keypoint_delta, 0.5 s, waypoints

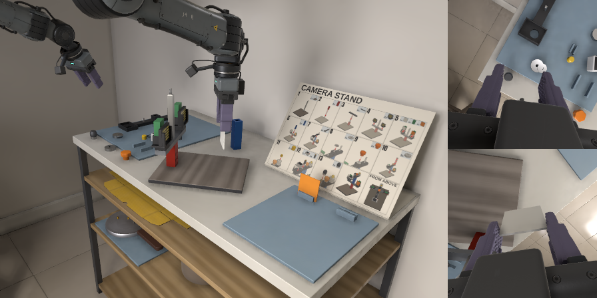R 11 299 878, -1 100 -2, 15 -1 -99, 60. L -457 293 1245, 23 85 47, 89 0 -45, 48. Base. Camera 511, 2 39 92, 100 -4 0

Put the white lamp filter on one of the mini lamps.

R342461551524500491482501511 L501500499 B500500500
